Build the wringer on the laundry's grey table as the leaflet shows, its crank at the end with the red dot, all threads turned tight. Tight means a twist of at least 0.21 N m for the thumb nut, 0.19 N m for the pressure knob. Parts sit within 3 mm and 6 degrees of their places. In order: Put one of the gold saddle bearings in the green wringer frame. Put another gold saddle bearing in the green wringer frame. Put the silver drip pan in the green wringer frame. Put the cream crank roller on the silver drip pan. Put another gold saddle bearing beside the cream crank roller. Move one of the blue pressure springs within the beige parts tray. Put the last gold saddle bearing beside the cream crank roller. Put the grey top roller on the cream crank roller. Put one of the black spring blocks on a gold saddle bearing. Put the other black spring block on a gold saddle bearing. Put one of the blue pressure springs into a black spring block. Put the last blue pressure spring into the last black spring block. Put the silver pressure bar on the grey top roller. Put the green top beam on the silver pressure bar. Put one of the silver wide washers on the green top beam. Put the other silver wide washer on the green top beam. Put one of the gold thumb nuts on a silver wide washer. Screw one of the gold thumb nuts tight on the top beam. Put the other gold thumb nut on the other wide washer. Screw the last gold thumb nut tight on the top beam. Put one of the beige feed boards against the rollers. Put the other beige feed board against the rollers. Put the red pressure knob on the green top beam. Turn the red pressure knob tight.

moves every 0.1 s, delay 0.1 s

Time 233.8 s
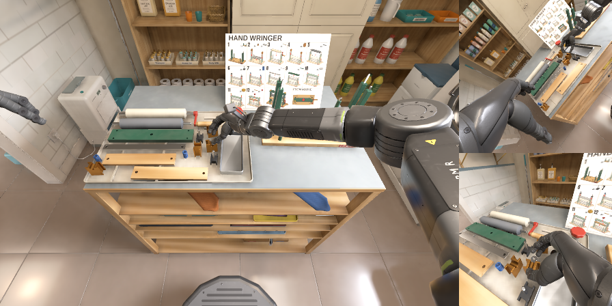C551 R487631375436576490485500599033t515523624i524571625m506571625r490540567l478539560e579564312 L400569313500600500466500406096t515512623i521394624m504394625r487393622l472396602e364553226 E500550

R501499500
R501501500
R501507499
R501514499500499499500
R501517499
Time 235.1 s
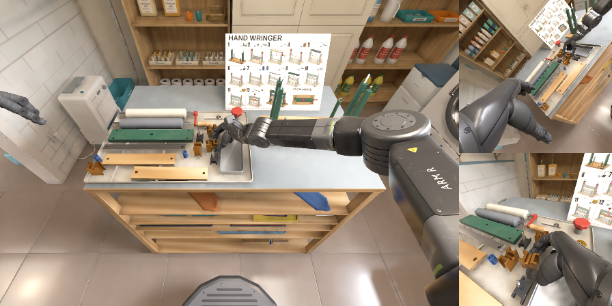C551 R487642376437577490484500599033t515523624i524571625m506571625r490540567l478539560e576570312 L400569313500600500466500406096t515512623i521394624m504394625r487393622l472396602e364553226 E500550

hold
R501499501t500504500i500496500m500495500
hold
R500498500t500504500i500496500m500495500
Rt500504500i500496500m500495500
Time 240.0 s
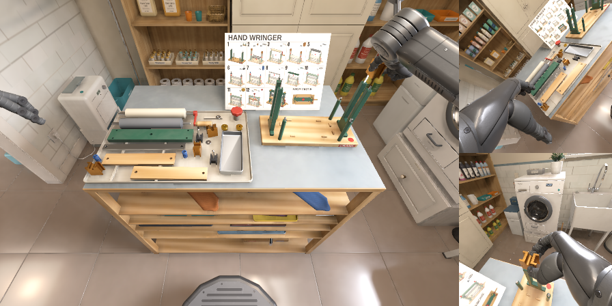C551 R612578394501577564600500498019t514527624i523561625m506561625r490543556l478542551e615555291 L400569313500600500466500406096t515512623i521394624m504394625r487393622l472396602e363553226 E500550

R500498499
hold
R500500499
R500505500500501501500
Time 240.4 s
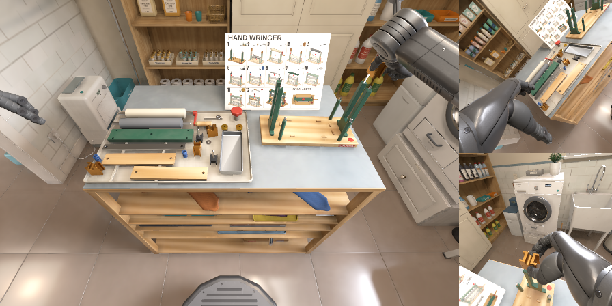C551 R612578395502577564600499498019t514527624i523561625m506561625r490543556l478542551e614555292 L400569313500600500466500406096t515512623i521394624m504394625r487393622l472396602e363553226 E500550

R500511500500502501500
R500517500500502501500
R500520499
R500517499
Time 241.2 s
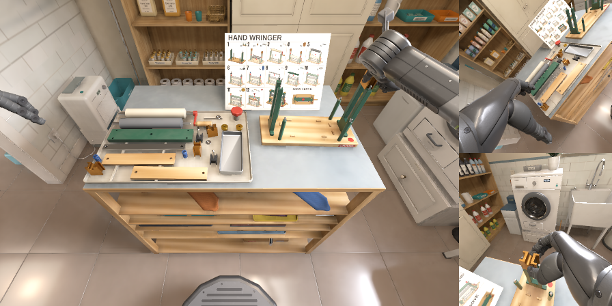C551 R612589395502577564600501496019t514527624i524561625m506562625r490543556l478542551e614560292 L400569313500600500466500406096t515512623i521394624m504394625r487393622l472396602e363553226 E500550

hold
hold
R500498499
hold
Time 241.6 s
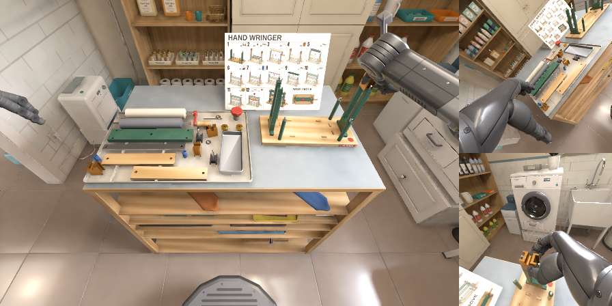C551 R612590395502577564600501496019t515528624i524561625m505562625r490543556l478542551e614561292 L400569313500600500466500406096t515512623i521394624m504394625r487393622l472396602e363553226 E500550

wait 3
R499498500
hold
hold
R500508499e501500499
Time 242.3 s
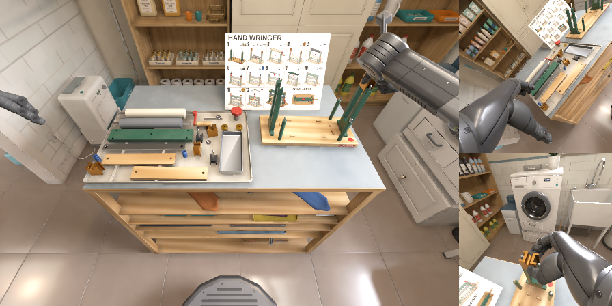C551 R612590395502577564600500496019t514528624i524561625m505562625r490543556l478542551e614560292 L400569313500600500466500406096t515512623i521394624m504394625r487393622l472396602e363553226 E500550

R500517499
R500524499
R500524499
R499524499
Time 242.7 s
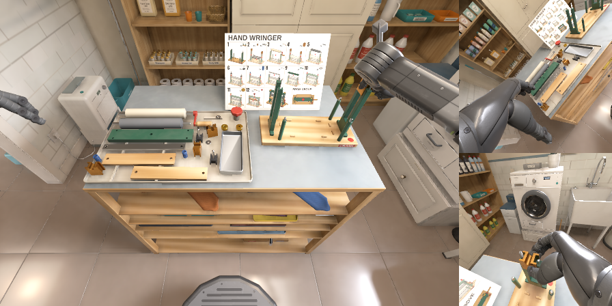C551 R612597395502577564600501496019t514528624i524561625m505562625r490543556l478542551e614563292 L400569313500600500466500406096t515512623i521394624m504394625r487393622l472396602e363553226 E500550

R499525500501500500500
R499524500
R500524499i497487495
R500524499e497508502
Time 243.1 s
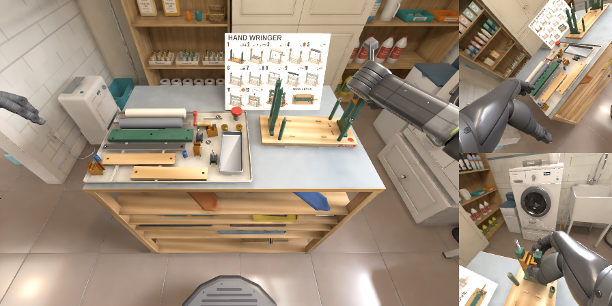C551 R612605395502576564600500496019t515528624i524562625m505562625r490543556l478542551e613566292 L400569313500600500466500406096t515512623i521394624m504394625r487393622l472396602e363553226 E500550

R500524499e497507502
R499523499e496509502
R499523499501500499500e496510501
R500522499e496509501
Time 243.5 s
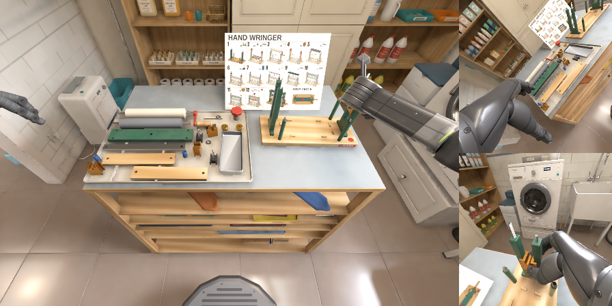C551 R612616395502576564600500496019t514528624i523562625m505562625r490543556l478542551e612571292 L400569313500600500466500406096t515512623i521394624m504394625r487393622l472396602e363553226 E500550

R500520499
R500515499
R500510499
R500504499
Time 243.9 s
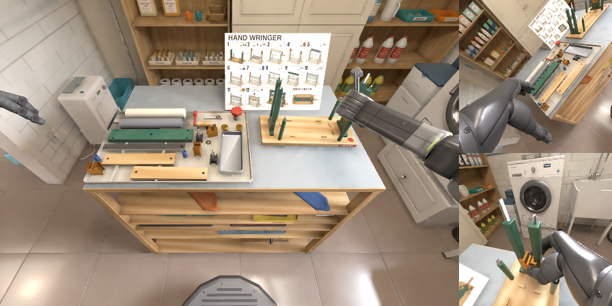C551 R612624395503576565600499496019t514528624i523562625m505562625r490543556l478542551e611573292 L400569313500600500466500406096t515512623i521394624m504394625r487393622l472396602e363553226 E500550

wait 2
Rt503520494i499490497m500489496
Rt501507499i500496499m500496499
Rt500499500i500501500m500501500
R500499500t500499500i500501500
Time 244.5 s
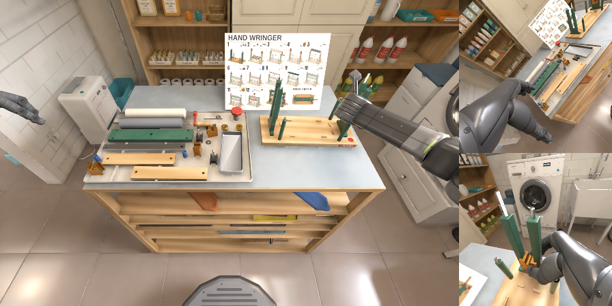C551 R612625395503576565600499496021t515526624i523563625m505563626r490543556l478542551e610574292 L400569313500600500466500406096t515512623i521394624m504394625r487393622l472396602e363553226 E500550

Rt500499500i500502500m500502500
Rt500498500i500502500m500502500
Rt500495500i500506500m500507500r500499501l500499501
Rt500496500r500499502
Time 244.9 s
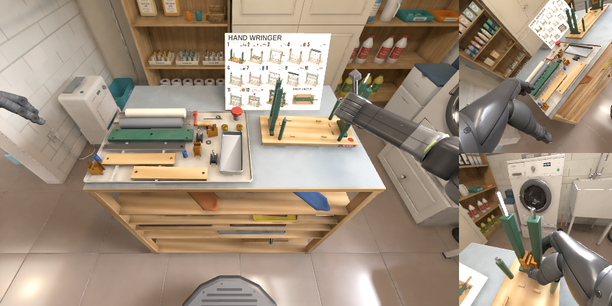C551 R612625395503576565600499496026t514525624i523565625m505565626r490543556l478542551e610574292 L400569313500600500466500406096t515512623i521394624m504394625r487393622l472396602e363553226 E500550

Rt501499500r500498506l500499504
Rm501501500r500499504l501498505
Rr500498507l501499506
hold
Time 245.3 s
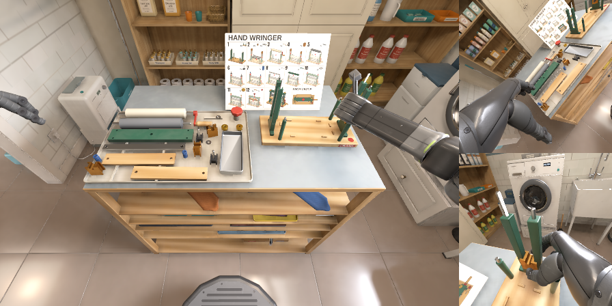C551 R612625395503576565600499496033t515523624i523570625m506571626r490541561l478539555e610574292 L400569313500600500466500406096t515512623i521394624m504394625r487393622l472396602e363553226 E500550

Rr500499504l501500503
hold
hold
Rl500500501
hold
R501500499
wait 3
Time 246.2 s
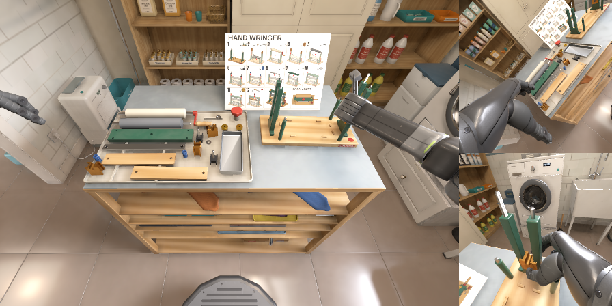C551 R612625395503576565600499496033t515523624i523570625m506571626r490540566l478539560e610574292 L400569313500600500466500406096t515512623i521394624m504394625r487393622l472396602e363553226 E500550

hold
Li501500500r500508501l500501501
Li502500500m501500500r500538496l502520507
Li502500500m502500500r502563471l505552498
Lr502554450l507563471
Lr502527451l505542452
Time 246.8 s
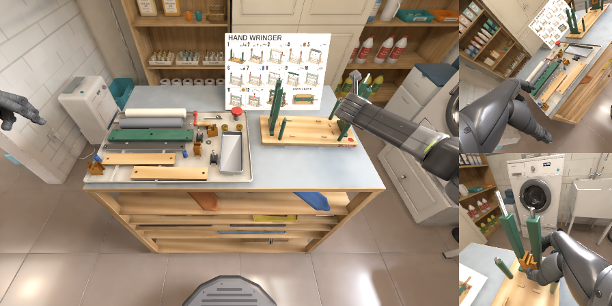C551 R612625395503576565600499496033t515523624i523570625m506571626r490540566l478539560e610574292 L400569313500600500466500406096t515512623i523395624m505394625r488447606l475434607e363553226 E500550

Lr501505473l502514464
Ll500499482
Lr501500498l500499496
R501491500 L502503498499504499500t500495501i501509501m500506500r500500498l501499496
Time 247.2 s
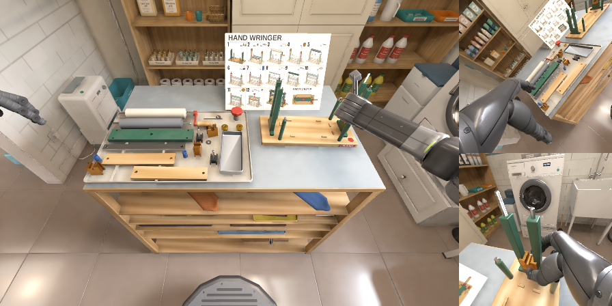C551 R612625395503576565600499496033t515523624i523570625m506571626r490540566l478539560e610574292 L400569313500600500466500406096t515512623i523394624m506394625r490460568l478461562e363553226 E500550

R501475500 L505509496498510497500t500489501i501514501m500511500
R501457500 L506515494497516496500t500489501i500514500m500512500
R500445500e508477500 L507517494497518496500t500488500i500511500m500512500
R500439499e507474501 L508518494496519496500t500488500i500512500m500512500
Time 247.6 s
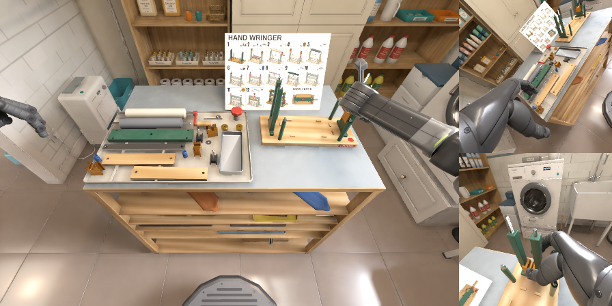C551 R612611395503576565600499496033t515523624i523570625m506571626r490540566l478539560e613569291 L402574311504600496450498414076t515500624i524411625m506407625r490460566l479461559e364553225 E500550

R500438500e505474501 L508518494496519496500t500487500i500513500m500512500
R500443496499498500500e507477497 L508517494496519496500t500487500i500512500m500512500
R500450489497493500500 L508517494496519496500t500489500i500507500m500512500
R500463480495487500500 L508517494495518497500t500490500i500505500m500510500
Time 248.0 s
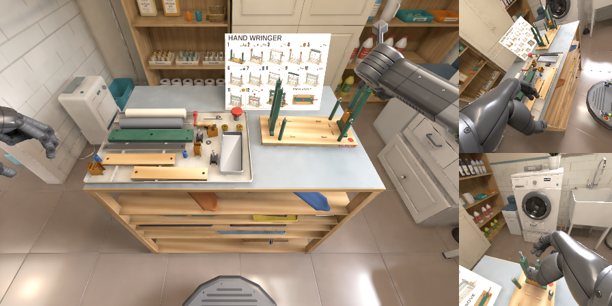C551 R612591394502576564600499498033t515523624i523570625m506571626r490540566l478539560e615561291 L405580309507599490431497427048t515486624i524424625m506420625r490460566l479461559e364553227 E500550

R499477475494483500500 L509517493495518497500t500498500i500504500m500505500
R499488472493481499500 L509517493495518498500t500497500m500503500
R498493472493480499500 L509518494494519498500t500500499i500501500
R498493472493480498500 L509518494494519499500t500493499i500503499m500504499r500499499l500500499
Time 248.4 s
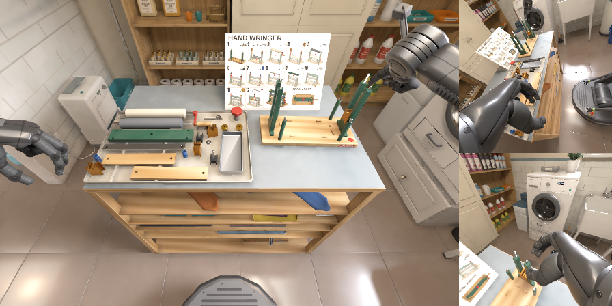C551 R610583383487582555597499524033t515523624i523570625m506571626r490540566l478539560e625556279 L408588306506598480414495450036t515480624i524429625m506428625r490460566l479461559e363552233 E500550

R497494473493480498500 L508518495494518499500t500501500i500501500m501500500r500499500l500501500
R497493473493480498500 L508517494495518499500t500495500i500503500m500502500r500500499l500500499
R497493472494480497500 L508518494494519499500t500501501i500498501m500499501r500500501l500500501
R497493472494480497500 L508514495495515499500m500499500
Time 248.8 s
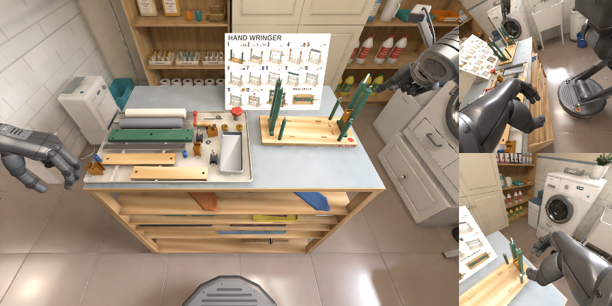C551 R609581373478587544589499546033t515523624i523570625m506571626r490540566l478539560e630555271 L411595304502596473405494470031t515477624i524431625m506430625r490460565l479461559e363551239 E500550

R497494473494480496500 Li500498500
R497493473494481496500 L501501499500502500500
R496493472495480496500
R495493472495480495500
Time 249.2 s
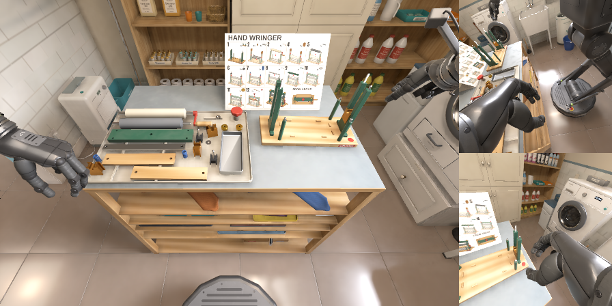C551 R607578360473592529571499570033t515523624i523570625m506571626r490540566l478539560e635553258 L412598303500595469402494481034t515478625i524429625m506429625r490460566l478461560e364551244 E500550

R496493473495480495500
R496493473495481495500
R496494473496481494500
R495494473496480494500
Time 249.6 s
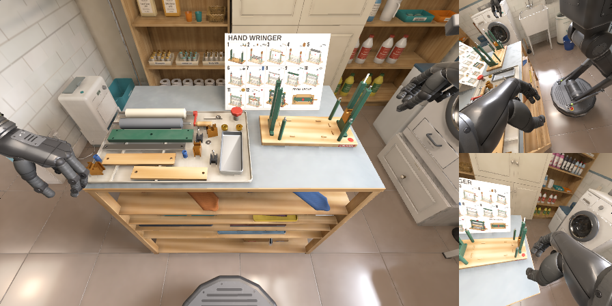C551 R606576349474595517551499586033t515523624i523570625m506571626r490540566l478539560e637552250 L412598303500595469402494480034t515478625i524429625m506429625r490460566l478461560e364551244 E500550

R495494472497480494500
R495493472497480494500
R495494473498481493500
R494494473498480493500
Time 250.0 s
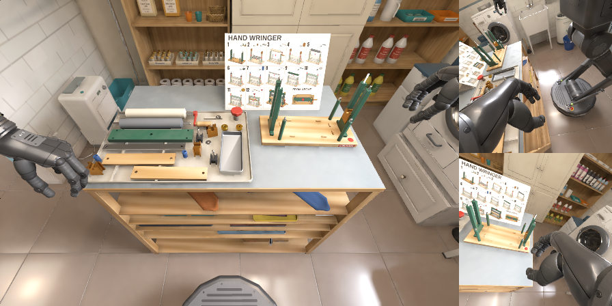C551 R604574338479598507526499597033t515523624i523570625m506571626r490540566l478539560e638551242 L412598303500595469402494480034t515478625i524429625m506429625r490460566l478461560e364551244 E500550

R495494473498481493500
R495493472498480493500
R495494472499480493500
R494494472500480494500
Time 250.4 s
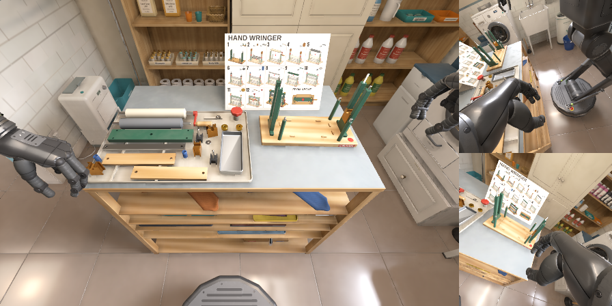C551 R602572328487599501502499600033t515523624i523570625m506571626r490540566l478539560e639550236 L412598303500595469402494480034t515478625i524429625m506429625r490460566l478461560e364551244 E500550

R494494472500481494500e500501481
R495494472501481493500e500504482
R495495473501481493500e499504482
R496495479501484495500
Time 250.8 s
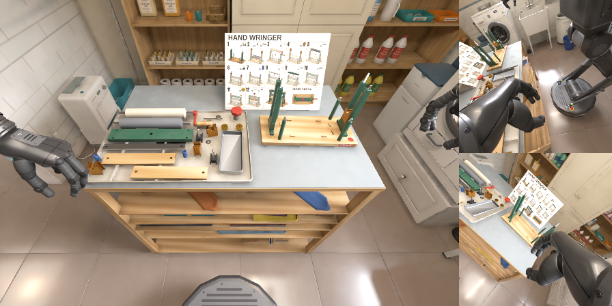C551 R601570317497600500476499597033t515523624i523570625m506571626r490540566l478539560e638550229 L412597303500595469402494480034t515478625i524429625m506429625r490460566l478461560e364551244 E500550

R498498489 L500500501
hold
R500500501499500500500
hold
